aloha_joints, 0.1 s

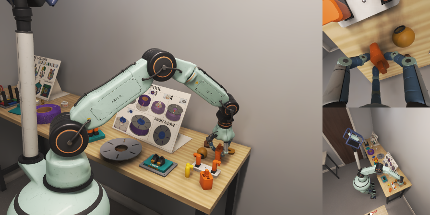R joints 24 44 77 18 47 -88, 578 -215 905, 17 12 -98, 60 78 20, 35, tips 0 -23 146, 25 15 146, -22 11 145. Torso joints 284. Base. Camera -342 -753 1550, 65 65 -39, 71 -70 1
[0.418, 0.776, 1.349, 0.319, 0.817, -1.533, 0.25, 0.000, -0.023, 0.146, 0.025, 0.015, 0.146, -0.022, 0.011, 0.145, 0.284, 0.000, 0.000, 0.000]

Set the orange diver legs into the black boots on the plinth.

[0.412, 0.703, 1.418, 0.307, 0.797, -1.455, 0.14, 0.000, -0.019, 0.144, 0.019, 0.010, 0.144, -0.019, 0.013, 0.145, 0.285, 0.000, 0.000, 0.000]
